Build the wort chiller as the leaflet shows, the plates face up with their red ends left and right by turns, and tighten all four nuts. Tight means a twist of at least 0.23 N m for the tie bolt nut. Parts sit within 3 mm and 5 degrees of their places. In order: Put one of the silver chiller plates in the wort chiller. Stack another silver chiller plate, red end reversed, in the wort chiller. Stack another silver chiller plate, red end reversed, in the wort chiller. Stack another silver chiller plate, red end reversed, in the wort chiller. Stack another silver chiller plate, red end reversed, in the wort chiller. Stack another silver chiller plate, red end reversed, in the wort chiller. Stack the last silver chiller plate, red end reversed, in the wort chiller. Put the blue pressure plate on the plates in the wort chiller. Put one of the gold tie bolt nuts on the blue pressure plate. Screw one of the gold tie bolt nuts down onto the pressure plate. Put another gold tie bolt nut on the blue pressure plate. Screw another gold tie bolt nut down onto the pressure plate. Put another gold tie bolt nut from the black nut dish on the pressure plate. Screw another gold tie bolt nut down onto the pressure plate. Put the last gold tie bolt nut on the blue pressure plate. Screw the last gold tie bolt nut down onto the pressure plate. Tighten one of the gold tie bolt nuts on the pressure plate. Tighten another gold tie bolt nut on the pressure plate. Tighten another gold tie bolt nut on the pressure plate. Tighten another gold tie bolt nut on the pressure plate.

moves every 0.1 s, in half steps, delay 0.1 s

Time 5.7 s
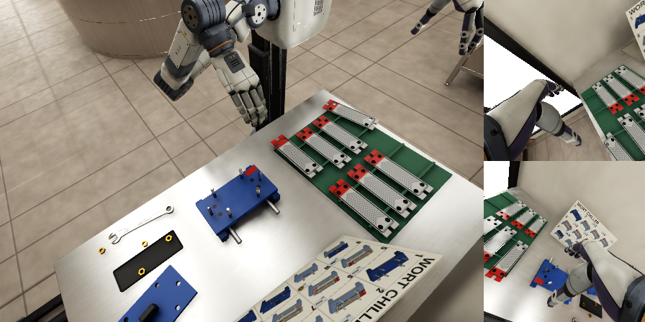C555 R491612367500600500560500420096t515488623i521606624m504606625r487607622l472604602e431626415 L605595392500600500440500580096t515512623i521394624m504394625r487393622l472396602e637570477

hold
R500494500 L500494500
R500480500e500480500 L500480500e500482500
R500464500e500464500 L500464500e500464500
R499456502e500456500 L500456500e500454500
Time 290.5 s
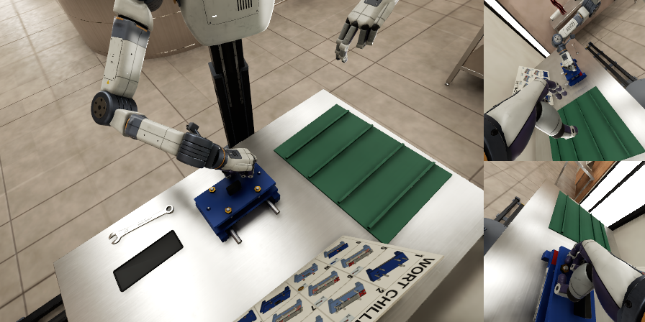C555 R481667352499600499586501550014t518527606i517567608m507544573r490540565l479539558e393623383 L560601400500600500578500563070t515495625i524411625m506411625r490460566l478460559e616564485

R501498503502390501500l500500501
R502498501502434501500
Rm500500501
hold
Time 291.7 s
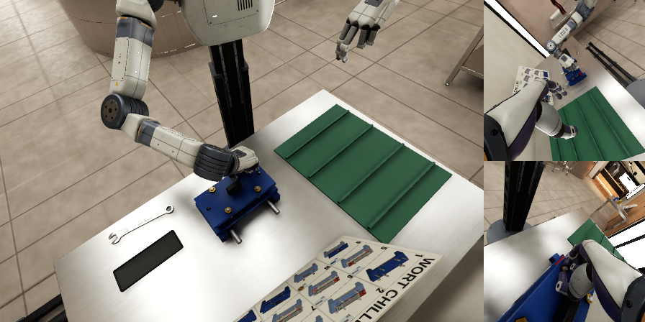C555 R481667352499600500564501577007t517531606i518562608m507544574r490540566l479539560e404620376 L560602400500600500578500563070t515495625i524411625m506411625r490460566l478460559e616564485

R496500499501624498500t501511494i502487493m500500497r500500497l501500497
R496498499499622497500t502514493i503485492m500500497
R498498499499620497500t502511495i503487493m500500497r500500497l501501497e456542578
R498498499499618497500i502487493m500500497r500500497e489560587
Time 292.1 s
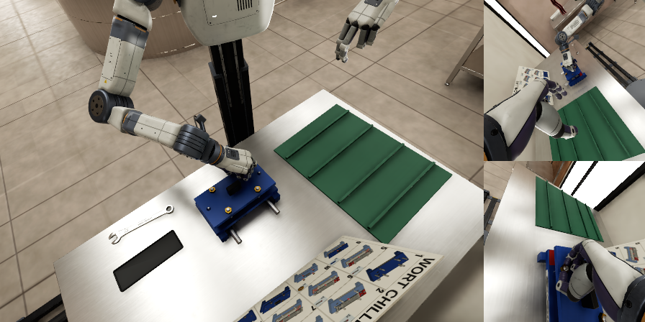C555 R480668352499600500600501503005t518533605i519560608m507544571r490540563l479539557e388625388 L560601400500600500578500563070t515495625i524411625m506411625r490460566l478460559e616564485

R497498501499620497500t501510496i501488494m500500497r500500497l500500498
R498498499498622499500t500508497i501489495m500500497r500500497l500500498
R498498499498620499500t500507497i502490495m500500497r500500497l500500498
R498498499498588499500t500506497i502491495m500500497r500501497l500501498
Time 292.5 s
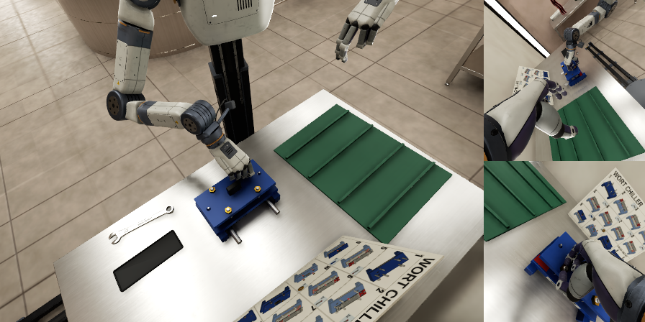C555 R480668352500600501569501428004t518533606i518560608m507544567r490540560l479540554e390637404 L560601400500600500578500563070t515495625i524411625m506411625r490460566l478460559e616564485

R498498499498542499500t500505498i502492496m500500497l500501498
R499498497500512500500t500504498i501493496m500500497
Rt500503498m500501498r499501499l500501499
Ri501494496l500501499
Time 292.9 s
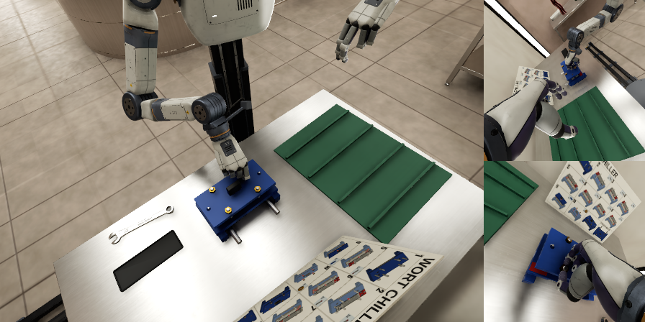C555 R480668352501600501546500411005t518533606i518560609m507544564r490541557l479541552e397643411 L560601400500600500578500563070t515495625i524411625m506411625r490460566l478460559e616564485

R501498498499498502500t500502499i501496498r500501500
R501498498499492502500t499500500i500499500m500499501r501500500l500499500
R501498498500470500500t500498500i500502500
R501498498500430500500t500496501i500504500r500499500
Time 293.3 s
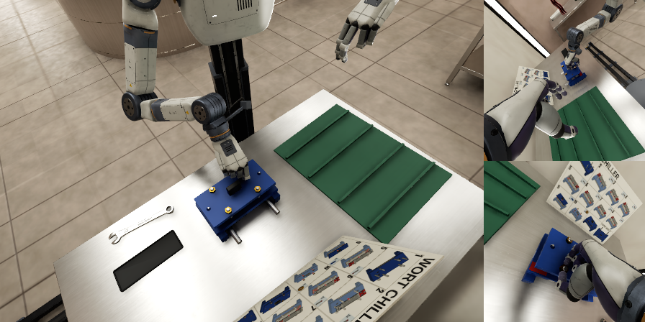C555 R480667352500600500549500413006t519532607i518561609m507544563r491541557l478541551e397643410 L560601400500600500578500563070t515495625i524411625m506411625r490460566l478460559e616564485

R501500498500394500500t499494500i499507499m500500502r500499502l501500501
R501500498500380500500i499505499m500500505r500498503l501499504e450432427
R501500498503380499500t499499499m500500506r500499506l500499503
R504500501503382499500t499501500m500500506r499500504l500499505
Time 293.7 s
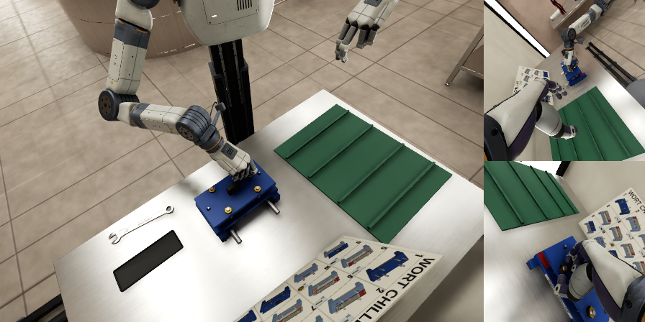C555 R480667352499600500594501466015t518526607i517567608m507544567r491540559l479540554e387632399 L559601400500600500578500563070t515495625i524411625m506411625r490460566l478460559e616564485

R504500501503380499500i500499500m500500505r499500503e537466432
R503500503503378499500r500500502l500500504
R503498503503376499500r500500502l500500502
R503498503503374499500m499500501r500500502
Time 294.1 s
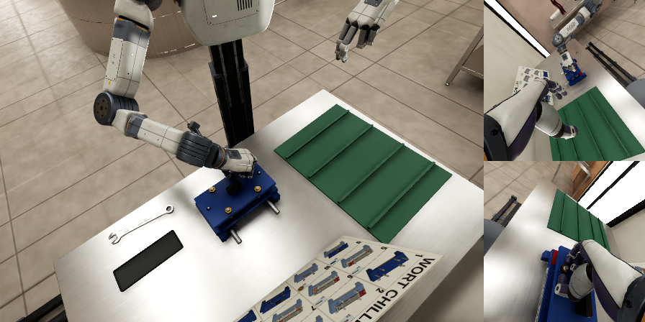C555 R480667352499600499588501547013t517527607i517567608m507544573r490539564l478539559e393625385 L560601400500600500578500563070t515495625i524411625m506411625r490460566l478460559e616564485

R503498503503384499500
R501498503503426499500m500500501r500501501
R501498503502470501500r500501501
hold
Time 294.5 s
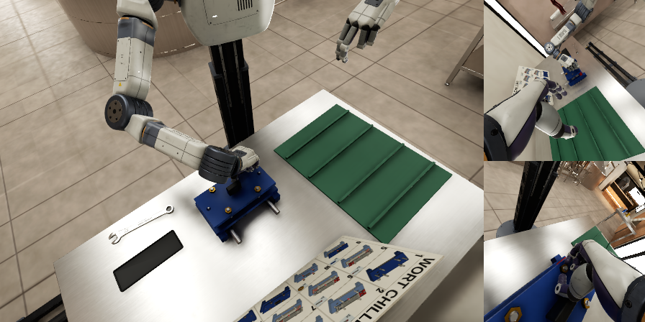C555 R481667352500600500543500590013t517527607i517566608m506544574r490540566l478539559e408620375 L560602400500600500578500563070t515495625i524411625m506411625r490460566l478460559e616564485

R499500502
Rt500501500i500499500
R500502500t501505500i501495500
R502502501500502500500
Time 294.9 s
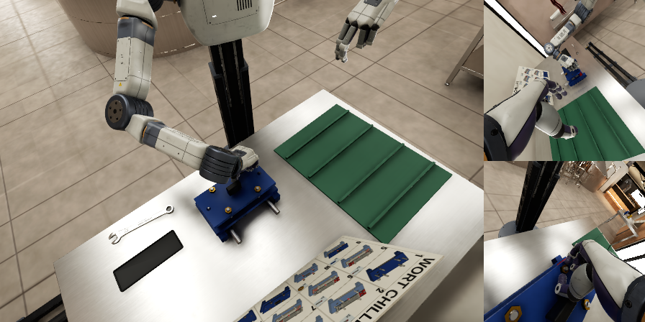C555 R481667352500600500542500591012t517528607i517566608m506544574r490540566l478539559e409619374 L560601400500600500578500563070t515495625i524411625m506411625r490460566l478460559e616564485

R500502500500504500500t500504500i500495500
R500500500500508500500i500496500
R498500499500538500500t500501498i501496498
R499502497500582500500t501508495i502490494m500500497r500500497l501500498
